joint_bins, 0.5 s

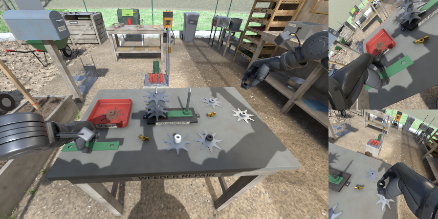R joints 106 64 -78 81 -87 68 -151, 598 -366 185, 2 35 -94, 100 -7 0, 11, tips 15 28 124, 15 62 125, 7 45 62, -10 42 56, -22 42 51. L joints 94 71 -80 139 59 -81 69, 412 238 63, 0 0 -100, -100 0 0, 25, tips 15 -26 125, 24 -66 126, 6 -66 125, -10 -43 56, -22 -42 51. Torso joints 202. Base. Head -3 34. Camera 150 -4 454, 75 -4 -66, -5 -100 1

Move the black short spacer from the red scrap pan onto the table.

91 145 114 120 140 81 95 0 128 128 128 128 128 128 128 128 128 128 128 128 128 128 128 128 128 128 128 129 128 128 26 128 128 128 128 128 128 128 128 128 128 128 128 128 128 128 127 128 128 128 128 128
